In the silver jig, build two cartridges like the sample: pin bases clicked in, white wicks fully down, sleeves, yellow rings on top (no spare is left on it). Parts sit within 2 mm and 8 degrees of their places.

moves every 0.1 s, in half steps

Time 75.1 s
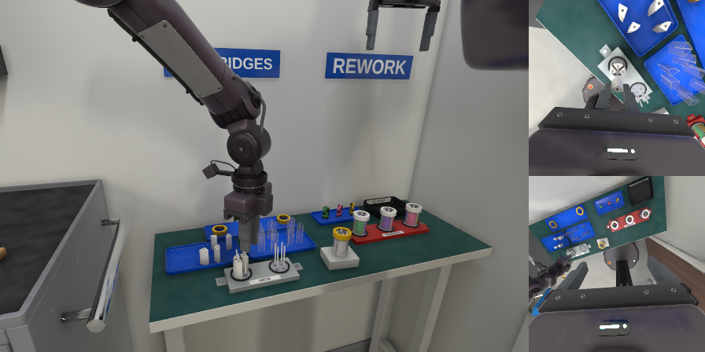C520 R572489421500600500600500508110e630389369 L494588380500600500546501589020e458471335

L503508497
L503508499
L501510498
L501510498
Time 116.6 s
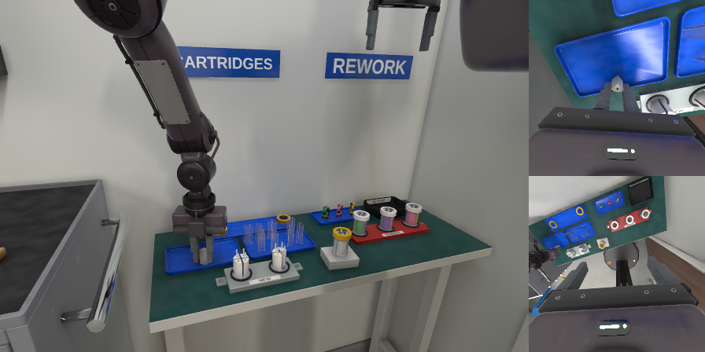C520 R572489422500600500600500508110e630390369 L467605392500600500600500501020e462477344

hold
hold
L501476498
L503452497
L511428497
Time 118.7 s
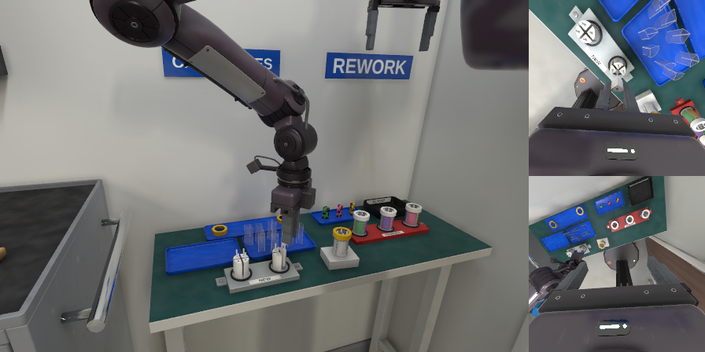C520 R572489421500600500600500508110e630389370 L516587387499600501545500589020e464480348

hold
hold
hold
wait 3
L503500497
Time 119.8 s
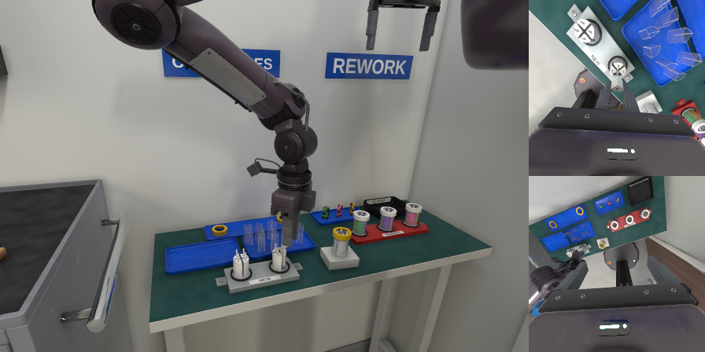C520 R572489422500600500600500508110e630389370 L516589387499600501545500589020e465480348

L501508498
L501510498
L503510499
L503508499
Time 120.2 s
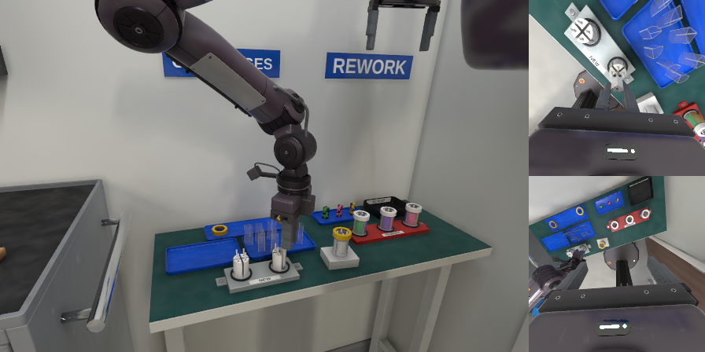C520 R572489421500600500600500508110e630389369 L516591387499600501545500589020e465481349

L503508499
L501508498
L501510498
L503510499
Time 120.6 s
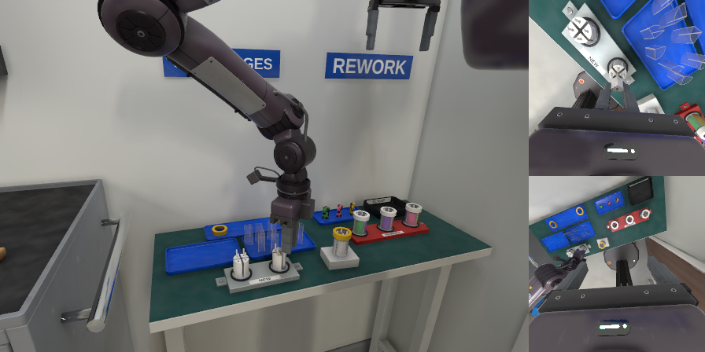C520 R572489421500600500600500508110e630389370 L516593387499600501545500589020e466482349

L503508499
L501508498
L501510498
L501510498
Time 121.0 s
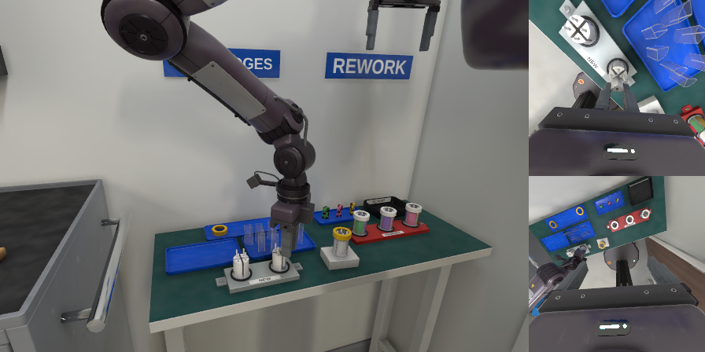C520 R572489421500600500600500508110e630389370 L516596387499600501545500589020e466483349

L501508498
L503508499
L503510499
L501510498
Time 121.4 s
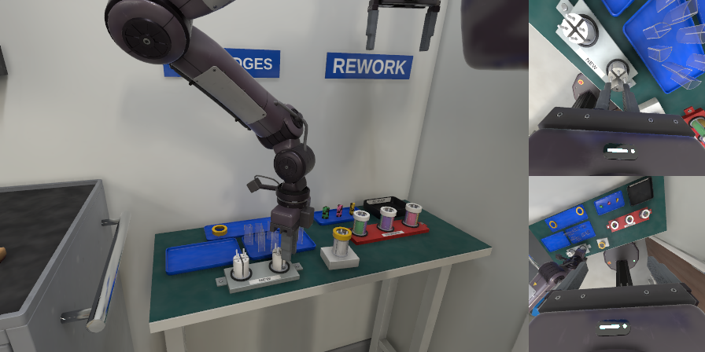C520 R572489421500600500600500508110e630389370 L516598387499600501545500589020e467484350

L501508498
L501508498
L501510498
L501510498
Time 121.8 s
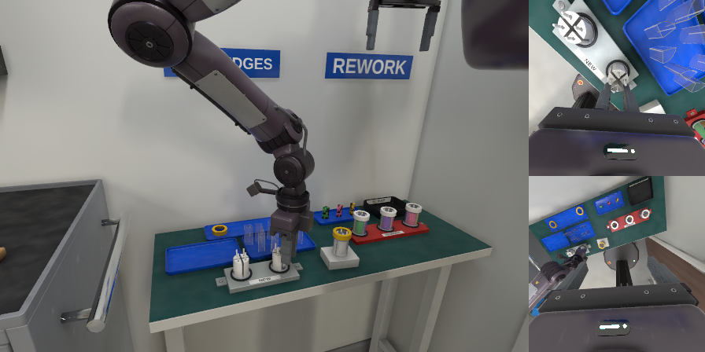C520 R572489422500600500600500508110e630389370 L516600387499600501545500589020e468486350

L501510498
L501510498
L501508498
L501506498
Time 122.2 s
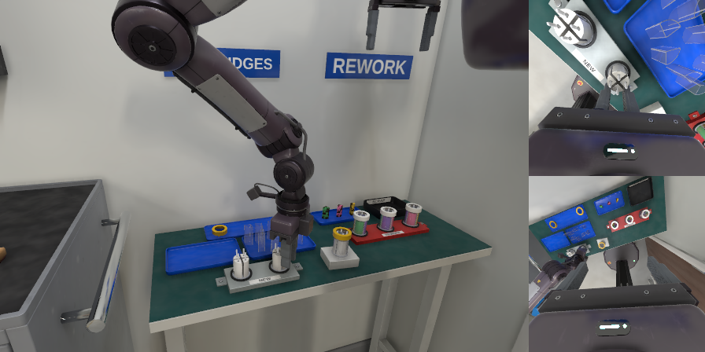C520 R572489422500600500600500508110e630389370 L516602387499600501545500589020e468487350

hold
hold
L501498498
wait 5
L501498498500500500505
L503498499
hold
hold
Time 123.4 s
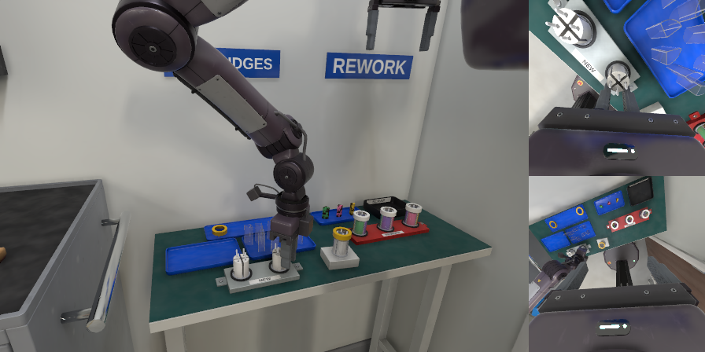C520 R572489422500600500600500508110e630389370 L516603387499600501545500589024e468487350

hold
hold
hold
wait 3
L504478495
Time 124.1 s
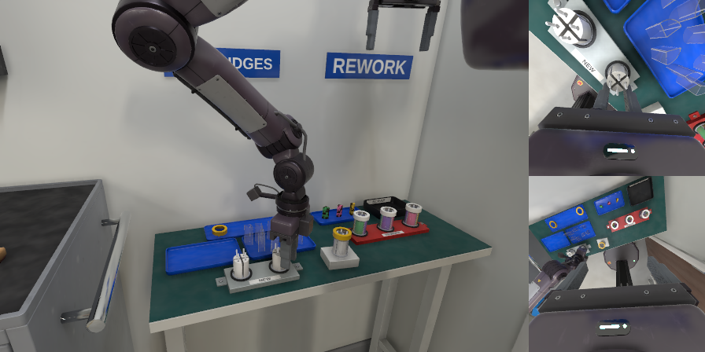C520 R572489422500600500600500508110e630389369 L516602387500600500545500589025e469487350

L508452496500500500507
L509428505499498502500
L510420520499494502500
L508448555500484500500
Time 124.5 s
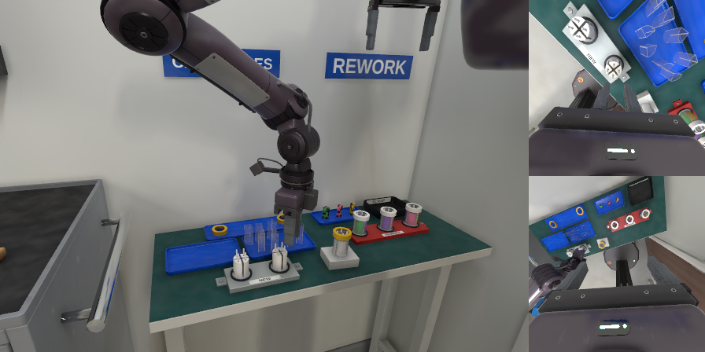C520 R572489421500600500600500508110e630389369 L518587391499600501542500591026e466482350

L502482587498476499500
L501498599498474499500
L502504595500476500500
L501518571500482500500
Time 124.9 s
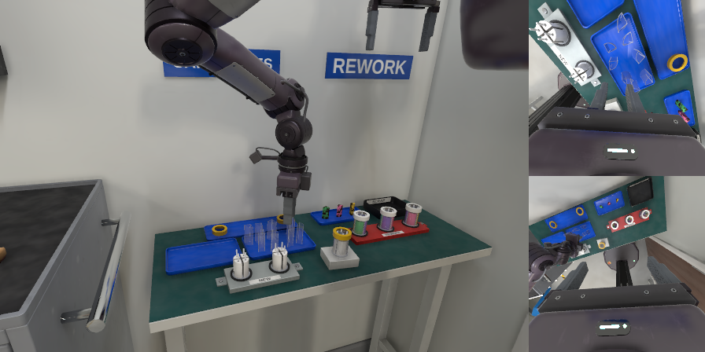C520 R572489422500600500600500508110e630389370 L517588412500600500524500597032e473485360

L501530542500488500500
L503530518
L501522504502498501500
L500510500
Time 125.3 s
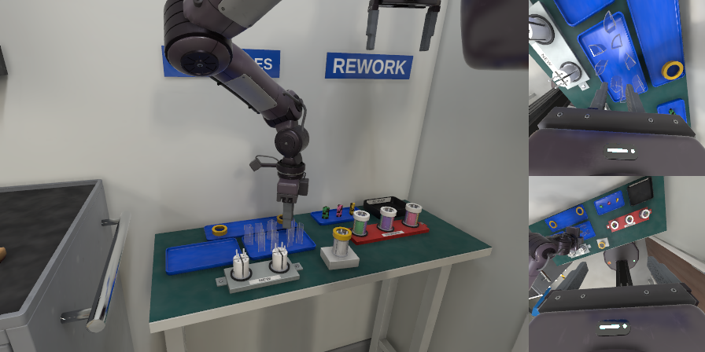C520 R572489421500600500600500508110e630389369 L517594416500600499520501598032e477489364

L501502498
hold
hold
hold
hold
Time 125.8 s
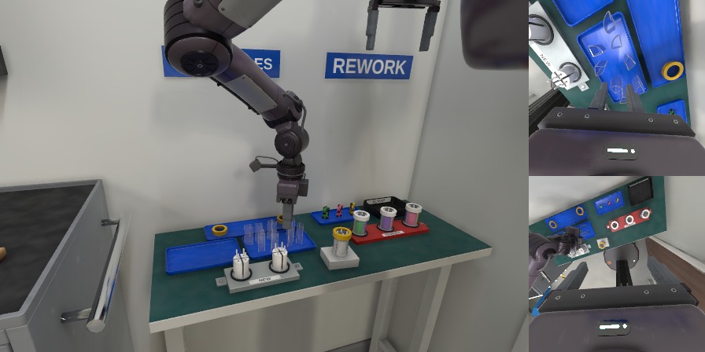C520 R572489422500600500600500508110e630389369 L517594416500600500520500598032e477489364

L503504497500502500500
L503512499500504500500
L503512499
L503508497500502500500
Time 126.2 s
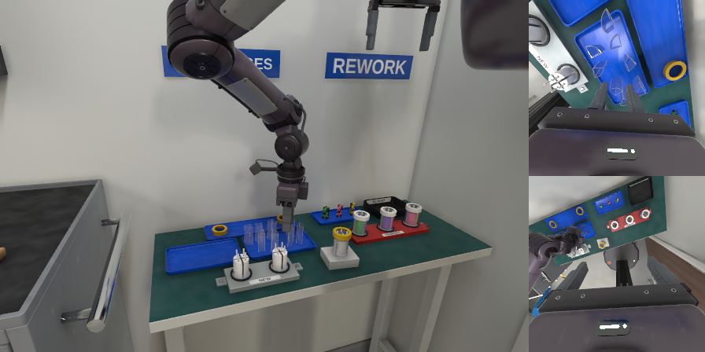C520 R572489422500600500600500508110e630389369 L517596416500600500522500597032e478490364

hold
hold
L501498498502500501497
Le502494507
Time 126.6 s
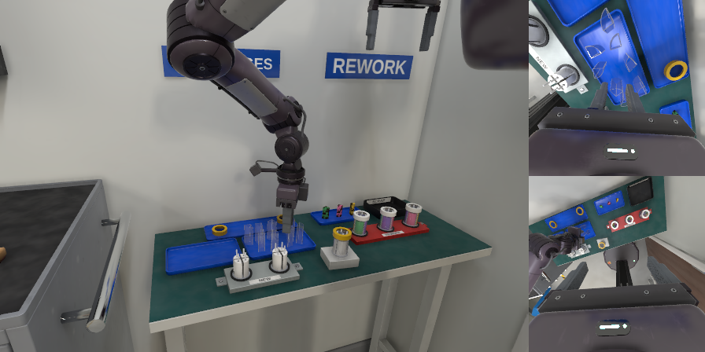C520 R572489421500600500600500508110e630389369 L517597416500600500523500597032e478490364

hold
hold
L503498499500500500497
hold
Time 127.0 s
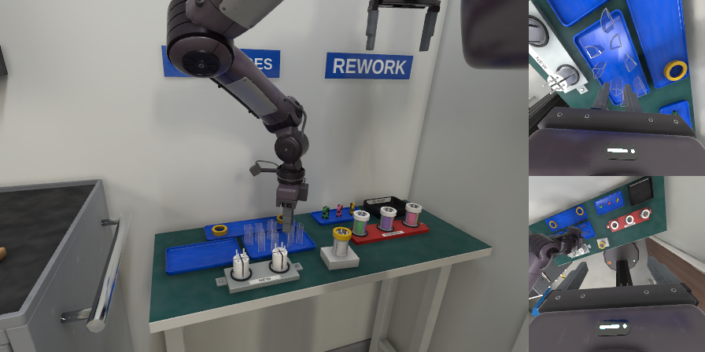C520 R572489422500600500600500508110e630389369 L517597416500600500523500597026e478489365

L501498498500500500497
hold
L501498496500500500497
L503498497
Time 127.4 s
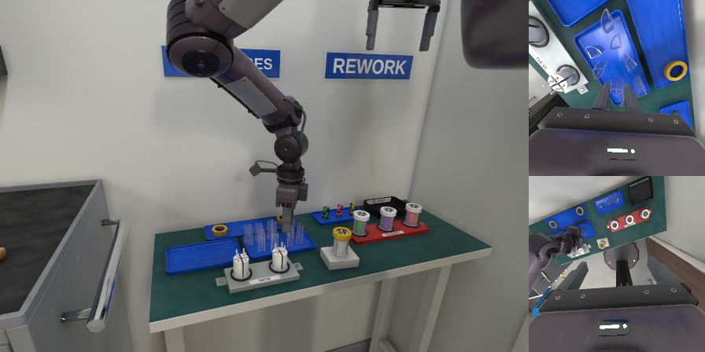C520 R572489421500600500600500508110e630389369 L517597416500600500523500597024e478489365

hold
L503498499
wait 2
L503482499
L503462499
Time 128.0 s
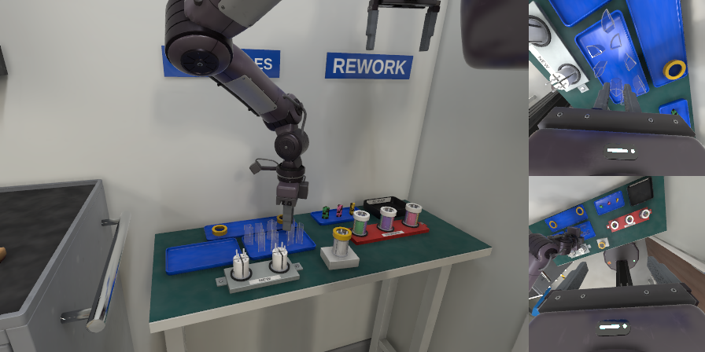C520 R572489422500600500600500508110e630389369 L517594416500600500523500597024e478489365

L501436498
L499420496500502500500
L495418484501504498500
L486428464502508494500
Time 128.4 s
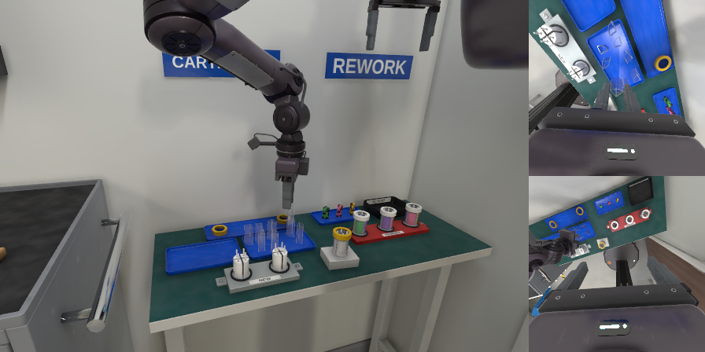C520 R572489422500600500600500508110e630389369 L516578414501600501525499597024e472482362

L474458444505516489500
L464484428508520488500
L464498422507522485500
L468502427505520485500
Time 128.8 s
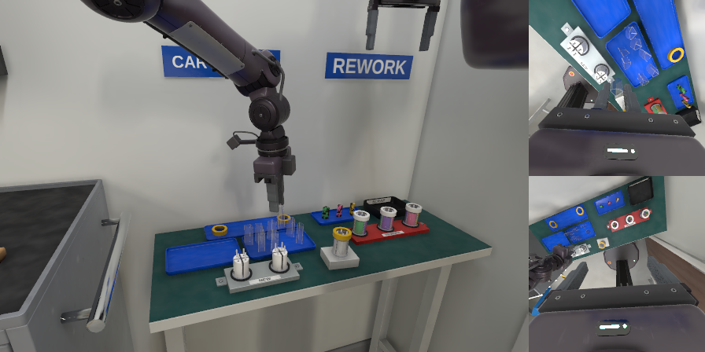C520 R572489421500600500600500508110e630389369 L508574398512599505539491592024e461473344

L476508444504516489500
L485516462504510493500
L493520481501506496500
L499518491
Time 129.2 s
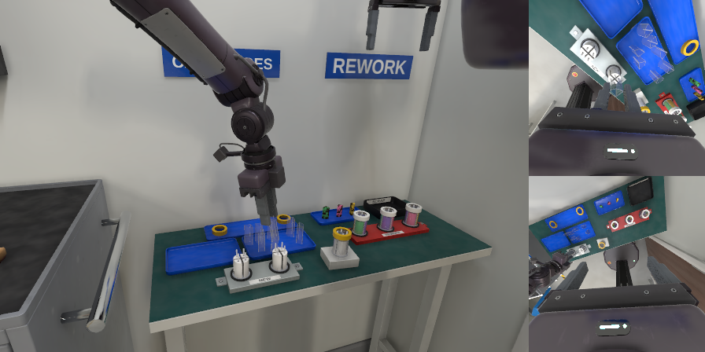C520 R572489421500600500600500508110e630389370 L505578391517598506545487588024e458469335

hold
L501502498
hold
hold
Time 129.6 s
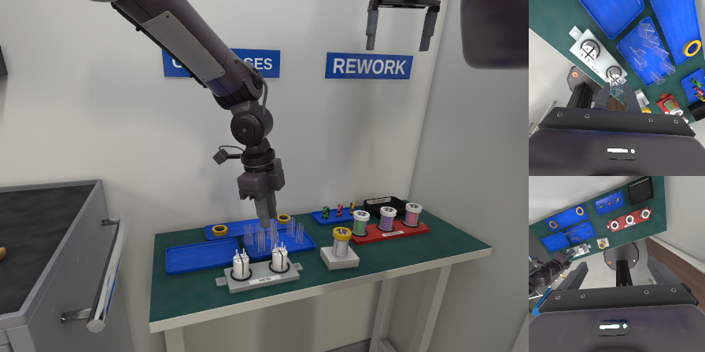C520 R572489421500600500600500508110e630389370 L505579391517598506545487588024e458469335

hold
hold
hold
L503502499
L503506497
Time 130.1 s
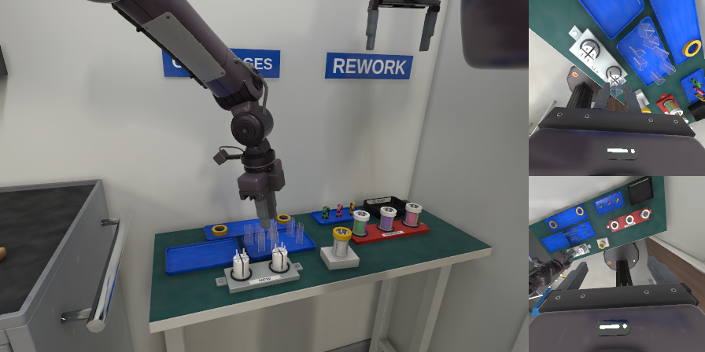C520 R572489422500600500600500508110e630389370 L505580391517598505545487589024e458470336

L504508495
L503508497
L503510497
L503510497502500501500
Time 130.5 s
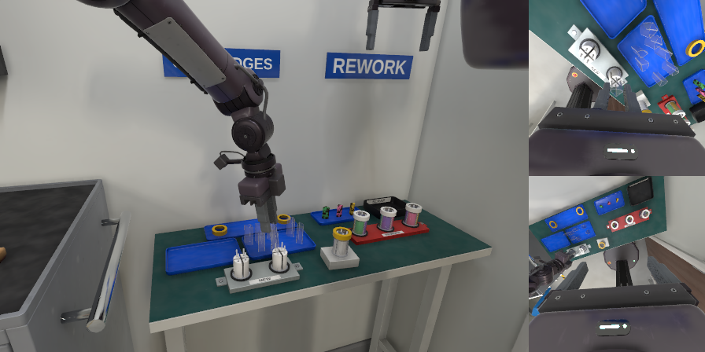C520 R572489421500600500600500508110e630389370 L505582391517598506545487589024e459471336

L501508498
L501506498
L503506497
L503506497
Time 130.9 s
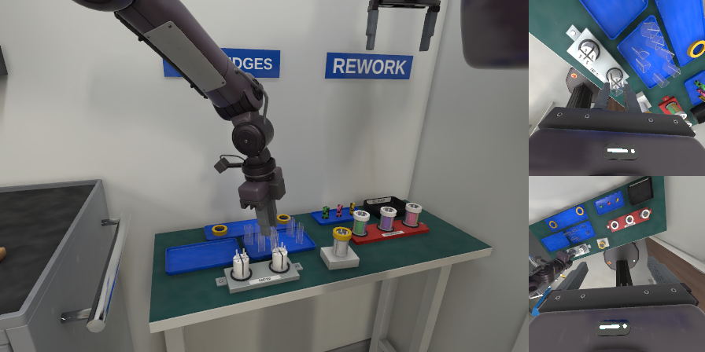C520 R572489421500600500600500508110e630389370 L505584391517598506545487588024e459472336

L501504498
L503502499
L504500499
L506500500
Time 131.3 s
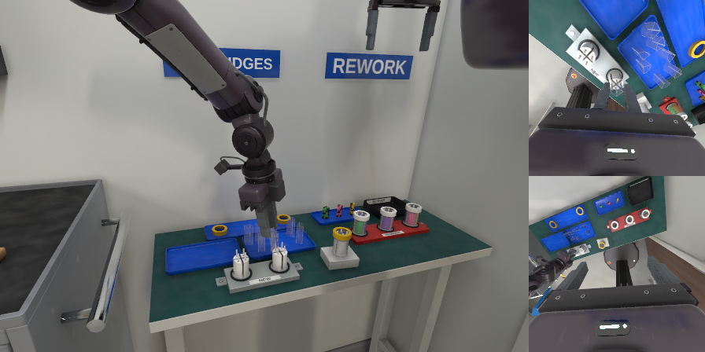C520 R572489422500600500600500508110e630389370 L505585391517598506545487588024e459472337

hold
L504500499500498500500
L504502499498498506500
L506504500496500511500
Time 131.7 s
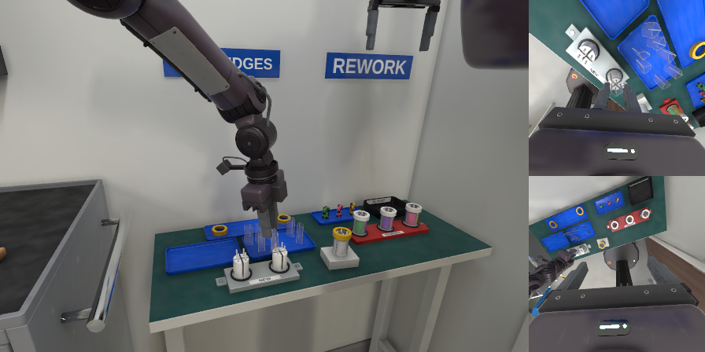C520 R572489421500600500600500508110e630389370 L506585391514599505544489589024e460473338

L504504499496500511500
L504504499498500508500
L504502499498500508500
L504502499498500508500
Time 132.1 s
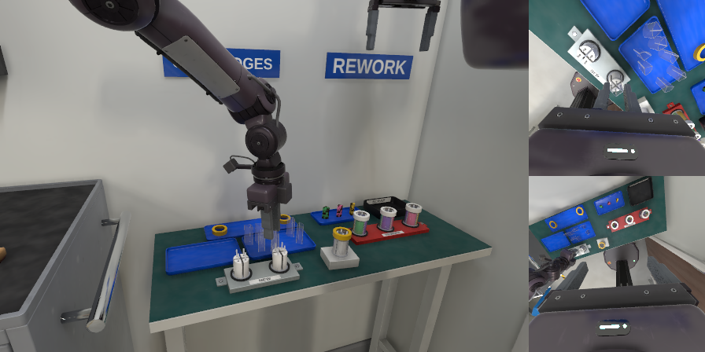C520 R572489422500600500600500508110e630389370 L507586392507600503545494589024e461476341

L504504499500500508500
L504504499500500508500
L504504499498500508500
L504504499498500508500
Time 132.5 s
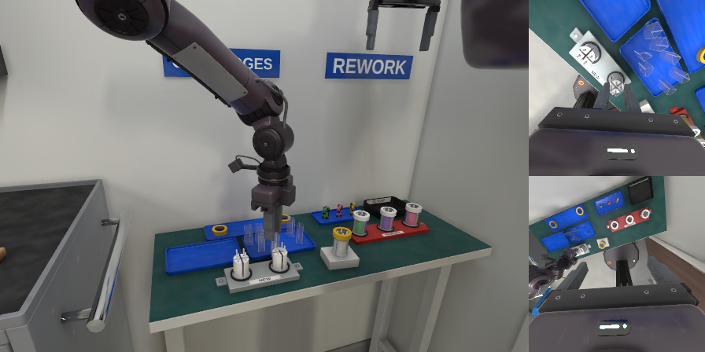C520 R572489421500600500600500508110e630389370 L507588392502600501545498589024e463478344

L504506499499500504500
L503508499498500499500
L501510496499500497500
L501510496499500497500
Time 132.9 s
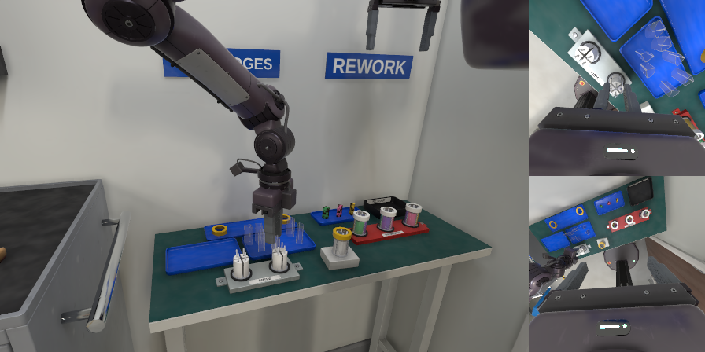C520 R572489422500600500600500508110e630389370 L507590392502600500545499589024e463480345

L501508498499500497500e503500509
L503508499
L503508499501500498500
L503508499
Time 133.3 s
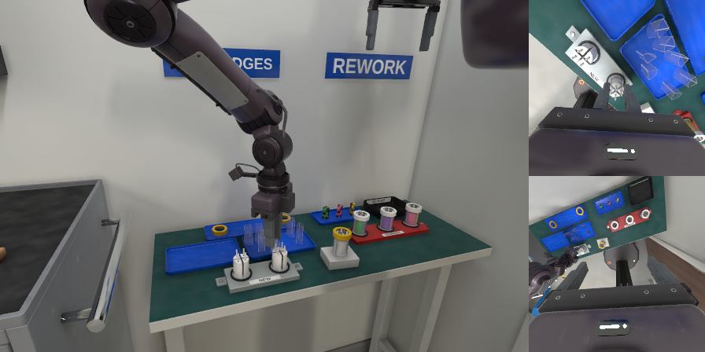C520 R572489422500600500600500508110e630389370 L507592392503600500545499589024e464480346

L501508498
L501508498
L503506497
L503502497
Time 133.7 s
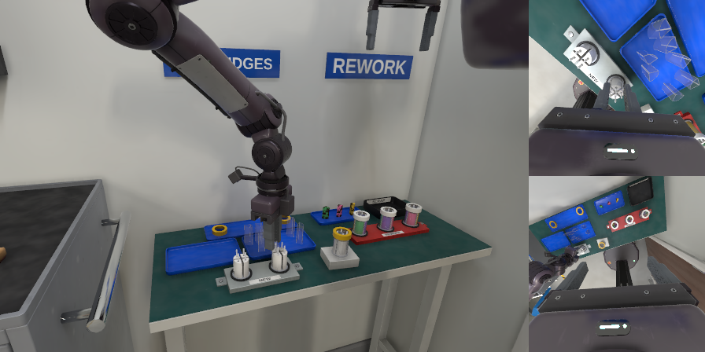C520 R572489421500600500600500508110e630389370 L507594392503600500545498589024e464480346

hold
hold
L501498498498500499500
L501494498
L503494499
